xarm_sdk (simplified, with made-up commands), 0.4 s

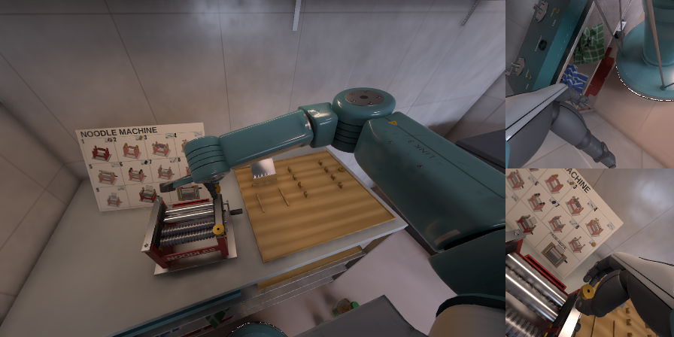R 493 -11 971, 0 0 -100, 100 -10 0, 35, tips 14 22 124, 24 71 126, 6 73 125. L 25 337 610, -38 27 -89, -88 21 43, 96, tips 15 12 123, 21 -106 124, 4 -106 125. Base. Head -17 43. Camera 150 -24 1360, 69 -22 -69, -30 -95 0
right.set_servo_cartesian([492.8, -10.7, 971.2, -179.8, 0.3, 84.5])
right.set_gripper_position(312)
right.move_thumb(14.5, 21.7, 124.4)
right.move_index(23.7, 71.5, 125.6)
right.move_middle(6.3, 72.5, 125.3)
left.set_servo_cartesian([25.0, 336.9, 609.5, 153.9, 9.0, -107.7])
left.set_gripper_position(850)
left.move_thumb(15.2, 12.0, 123.1)
left.move_index(21.2, -105.7, 124.2)
left.move_middle(4.1, -106.2, 125.3)
base.move(0.0, 0.0, 0.0)
head.move(-17.3, 43.5)

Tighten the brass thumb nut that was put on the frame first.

right.set_servo_cartesian([492.5, -14.8, 970.8, -179.8, 0.4, 108.4])
right.set_gripper_position(147)
right.move_thumb(14.7, 32.0, 124.1)
right.move_index(23.7, 60.0, 125.7)
right.move_middle(6.6, 62.1, 125.2)
left.set_servo_cartesian([25.2, 336.4, 609.9, 153.9, 9.0, -107.7])
left.move_thumb(15.1, 12.0, 123.1)
base.move(-0.1, -0.1, 0.0)
